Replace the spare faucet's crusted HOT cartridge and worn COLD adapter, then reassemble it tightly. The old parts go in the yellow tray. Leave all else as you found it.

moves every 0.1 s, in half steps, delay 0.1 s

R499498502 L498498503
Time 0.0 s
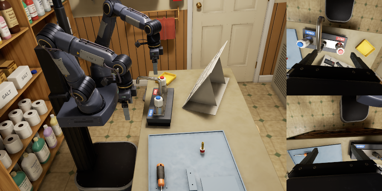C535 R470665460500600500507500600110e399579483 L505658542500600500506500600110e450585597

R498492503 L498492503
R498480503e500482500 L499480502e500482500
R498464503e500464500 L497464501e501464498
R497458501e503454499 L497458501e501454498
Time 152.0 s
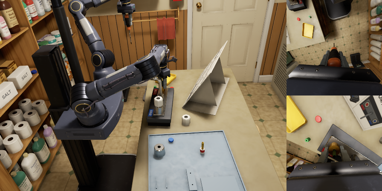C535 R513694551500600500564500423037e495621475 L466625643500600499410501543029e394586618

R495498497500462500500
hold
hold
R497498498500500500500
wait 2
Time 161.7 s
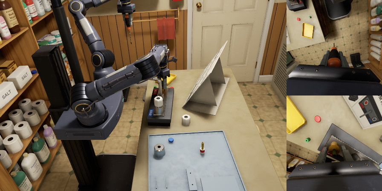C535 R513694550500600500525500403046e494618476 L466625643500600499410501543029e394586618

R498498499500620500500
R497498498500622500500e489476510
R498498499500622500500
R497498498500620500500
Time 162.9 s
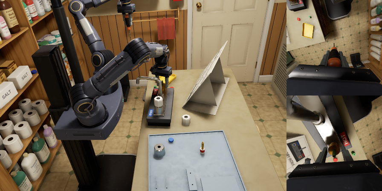C535 R513694551500600500427500569046e484603485 L466625643500600499410501543029e394586618

R497498498500622500500
R499498497500620500500
R498498499500622500500
R498498499500622500500
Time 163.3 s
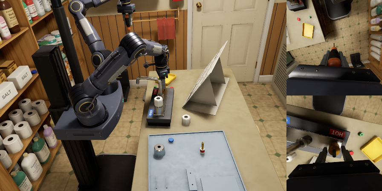C535 R513694550500600500504500600046e479598490 L466625643500600499410501543029e394586618

R498498499500622500500e478482524
R498498496500622500500
R498498496500620500500
R498498499500620500500
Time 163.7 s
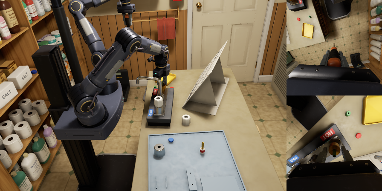C535 R513694550500600500579500561046e474594495 L466625642500600499410501543029e394586618

R497498501500620500500
R498500499500598500500e481492524
R497498498498556499500
hold
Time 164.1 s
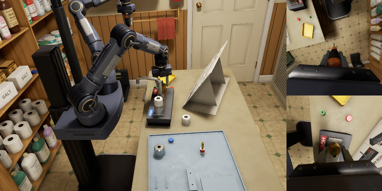C535 R513694550500600500600500500046e470592500 L466625643500600499410501543029e394586618

R498498499501502498500
hold
hold
R497500498500498500460
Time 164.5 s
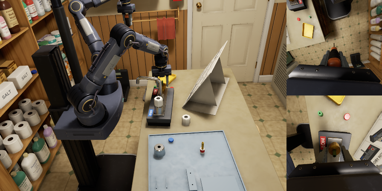C535 R513694550500600500600500499046e470592500 L466625643500600499410501543029e394586618

R497500498500500500460
R497498498500500500460
R498498499
hold
R497498498500500500490
R497498498500478500490
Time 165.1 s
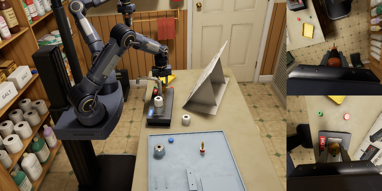C535 R513694550501600500600499499038e470592500 L466625642500600499410501543029e394586618

R497498498500434500490
R497498498500396500500
R497498498500380500500e530518467
R497498498500376500500
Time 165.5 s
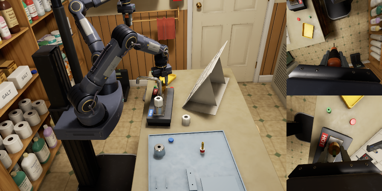C535 R513694550501600500588499548038e474594495 L466625643500600499410501543029e394586618

R497498498500378500500
R496498500500378500500
R496498500499378502500
R497498498499380502500e528524473
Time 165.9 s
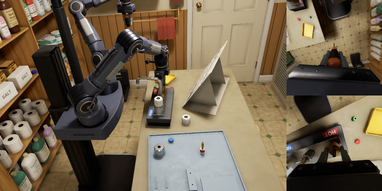C535 R513694550501600500521500598038e479598490 L466625642500600499410501543029e394586618

R497498498499378502500
R497498498500380500500
R497498498500378500500
R497498498500378500500
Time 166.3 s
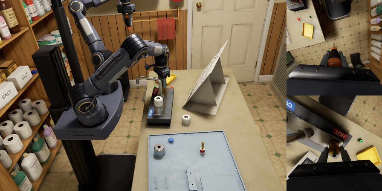C535 R513694551500600500439500579038e484602485 L466625643500600499410501543029e394586618

R497498498500380500500e522530478
R497498498500378500500
R497498498500378500500
R497498498500378500500
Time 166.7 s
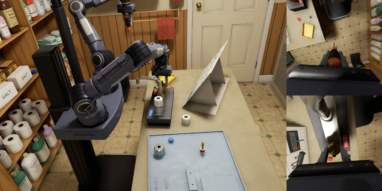C535 R513694551500600500400500506038e488608481 L466625643500600499410501543029e394586618

R497498498500380500500e517530487
R497498498500378500500
R497498498500380500500
R497498498500378500500
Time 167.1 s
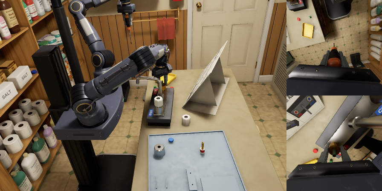C535 R513693551500600500430500428038e491613478 L466625643500600499410501543029e394586618

R497498498500378500500e515530490
R497498498500378500500
R497498498500378500500
R497498498500380500500e511526493
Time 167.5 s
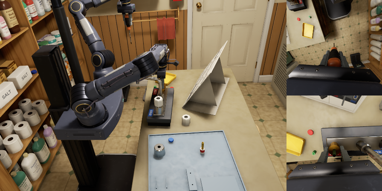C535 R513693551500600500509500400038e493618476 L466625642500600499410501543029e394586618

R497498498500380500500
R497498498500402500500
R497498498500444500500
hold
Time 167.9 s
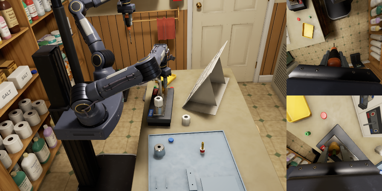C535 R513693550500600500574500433038e495622475 L466625643500600499410501543029e394586618

hold
hold
R497498498500500500510
R497498498500500500508
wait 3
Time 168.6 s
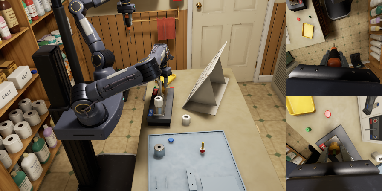C535 R513693550500600500576500436043e495622475 L466625643500600499410501543029e394586618

hold
R499500497500522500500
R499500497500568500500e497492505
R498498499500608500500
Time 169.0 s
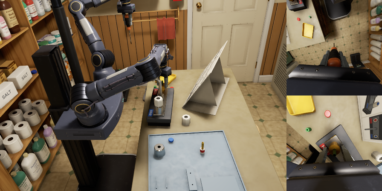C535 R513694550500600500569500428046e495621475 L466625643500600499410501543029e394586618

R497498501500622500500
R498498499500622500500e490478508
R498498496500622500500
R497498498500624500500
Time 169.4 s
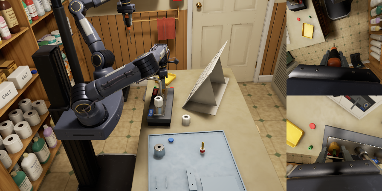C535 R513694550499600500491500400046e493616477 L466625643500600499410501543029e394586618

R498496499500624500500e488476512
R498498499500624500500
R498498499500624500500
R497498498500622500500e486476515
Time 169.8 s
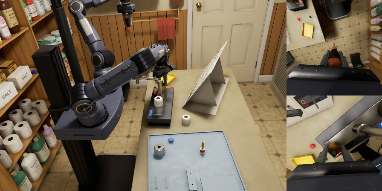C535 R513693550499600500418500443046e490611479 L466625643500600499410501543029e394586618

R498498499500624500500
R498500496500626500500
R498498499500622500500
R498498499500624500500e482476517
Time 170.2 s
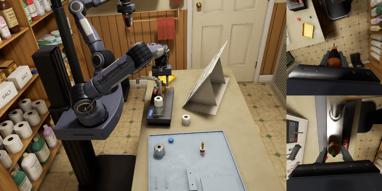C535 R513694550500600500404500527046e486605483 L466625643500600499410501543029e394586618

R498498499500622500500
R497498498500624500500
R497498498500624500500
R497498498500622500500e479480523
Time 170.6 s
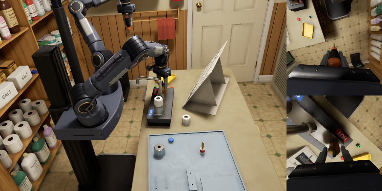C535 R513693551500600500458500591046e482600487 L466625642500600499410501543029e394586618

R498498499500624500500
R498498499500624500500
R499498497500626500500
R498498496500622500500
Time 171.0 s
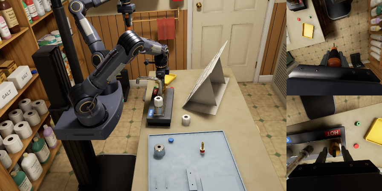C535 R513693551500600500543500590046e477596492 L466625643500600499410501543029e394586618

R497498498500622500500e479484527
R498498499500598500500
R499500497500556500500
R498500499
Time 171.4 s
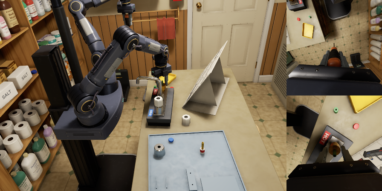C535 R513693550500600500594500535046e473593497 L466625643500600499410501543029e394586618

hold
hold
R497498498501498498460
R497498498501498498460
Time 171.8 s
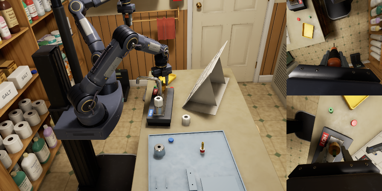C535 R513693551500600500595500532046e473593497 L466625643500600499410501543029e394586618

R499498497500500500460
hold
hold
R497500498500500500490
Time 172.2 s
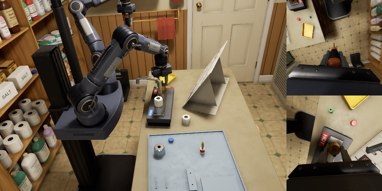C535 R513693550500600500595500533038e473593497 L466625643500600499410501543029e394586618

R497500498500478500490
R497498498500432500490
R497498498500394500500
R497498498500380500500e526520469
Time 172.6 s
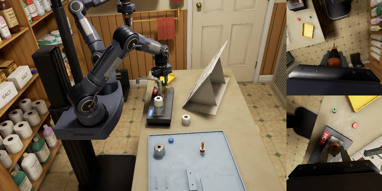C535 R513693550500600500581500559038e475594494 L466625643500600499410501543029e394586618

R497498498500376500500
R497498498500376500500
R497498498502378501500
R497498498502376501500
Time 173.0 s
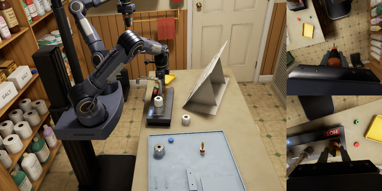C535 R513693550500600500506500600038e480599488 L466625643500600499410501543029e394586618

R497498498500376500500e527526474
R497498498500376500500
R497498498502378501500
R497498498500378500500
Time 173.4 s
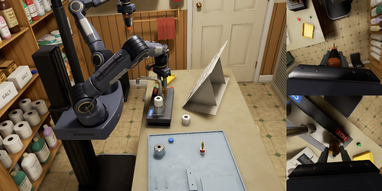C535 R513693551500600500428500569038e485603484 L466625642500600499410501543029e394586618

R497498498500374500500e520530482
R497498498500374500500
R497498498500376500500
R497498498500378500500
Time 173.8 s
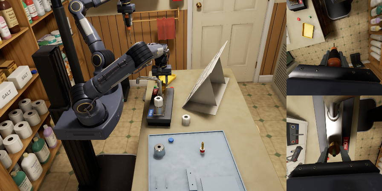C535 R513693551500600500401500488038e489609480 L466625643500600499410501543029e394586618

R497498498500378500500e519532488
R497498498499374502500
R497498498499376502500
R497498498500378500500
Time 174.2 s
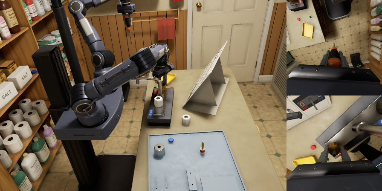C535 R513693551500600500445500416038e492614478 L466625642500600499410501543029e394586618

R497498498500376500500e513530489
R497498498499376502500
R497498498499374502500
R497496498500374500500
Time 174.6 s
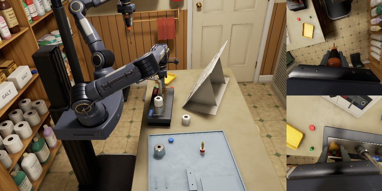C535 R513693550500600499528499404038e494620476 L466625642500600499410501543029e394586618

R497494498502396501500e508520491
R497496498500442500500
hold
R498498499
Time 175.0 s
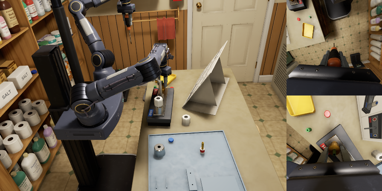C535 R513693550500600499576499435038e495622475 L466625642500600499410501543029e394586618

hold
R498486499
R498464499
R498444499
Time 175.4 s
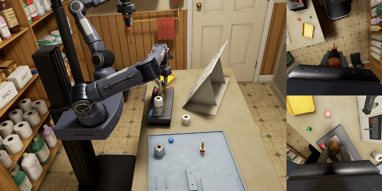C535 R513691550500600499576499435038e495621475 L466625643500600499410501543029e394586618

R497432498
R500426493500506500500
R506422487500522500500e486470492
R513432475500542500500
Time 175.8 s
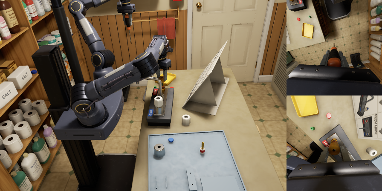C535 R513677550500600499574499433038e492614474 L466625643500600499410501543029e394586618

R521450461500564500500
R526468453500578500500
R527478451500586500500
R527484451500586500500e486482473
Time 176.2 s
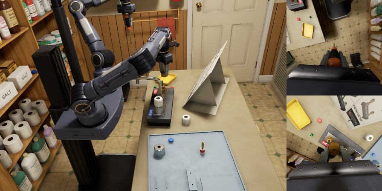C535 R518668543500600500536500407038e488608469 L466625642500600499410501543029e394586618

R527488448500586500500e489486472
R527490448500584500500e488486474
R527490451498586499500e486484477
R527492451498586499500
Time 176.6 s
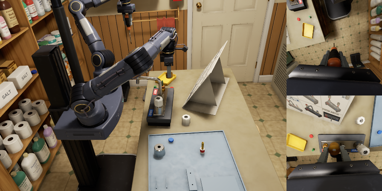C535 R524666533499600500477500403038e486605464 L466625642500600499410501543029e394586618

R527492451498588499500
R527494451500586500500
R527494451500584500500
R528494449501586498500
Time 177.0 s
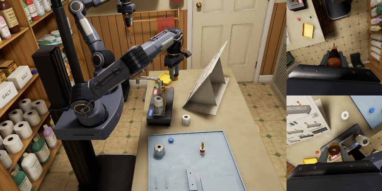C535 R530665523499600499425499434038e483602460 L466625643500600499410501543029e394586618

R525494452501584498500e491492483
R525496452500584500500
R528498449500586500500
R529498452500586500500
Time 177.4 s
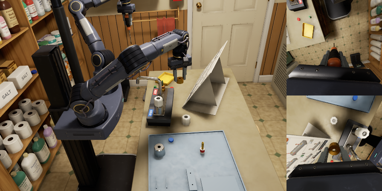C535 R536664513499600500401499489038e481600457 L466625642500600499410501543029e394586618

R527498451500586500500
R526500450500586500500
R526504450498586499500
R527506451498586499500e501506494
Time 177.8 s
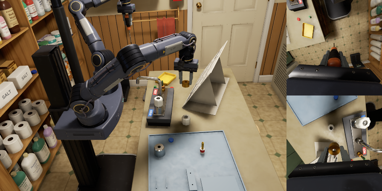C535 R542664504499600500412499548038e480599456 L466625643500600499410501543029e394586618

R529510452500586500500
R528518449500586500500
R528528449501586498500
R526544453501584498500
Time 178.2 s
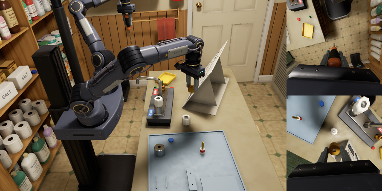C535 R548668494499600500455500589038e481601455 L466625642500600499410501543029e394586618

R524568453500578500500
R518592462500564500500
R514606473500546500500
R508610484501528498500e526544492
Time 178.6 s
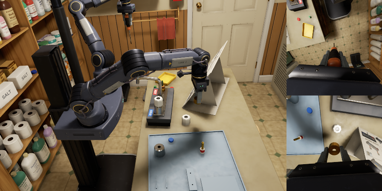C535 R553683486500600500505500600038e485606454 L466625642500600499410501543029e394586618

R503612490499516497500e529550492
R500606493498510499500e526550495
R499592497500504500500e524544503
R498570499e517536503
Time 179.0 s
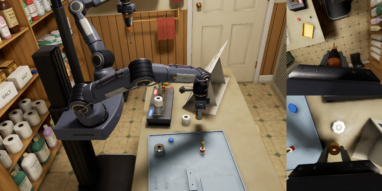C535 R554706484500600500517500599038e490616454 L466625642500600499410501543029e394586618

R498546499
R498522499
R498508499
hold
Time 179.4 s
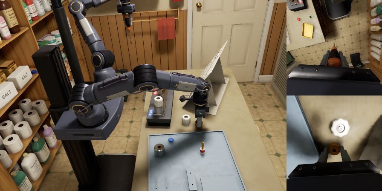C535 R555714484500600500516500599038e491620454 L466625642500600499410501543029e394586618

hold
R498498499
hold
hold
hold
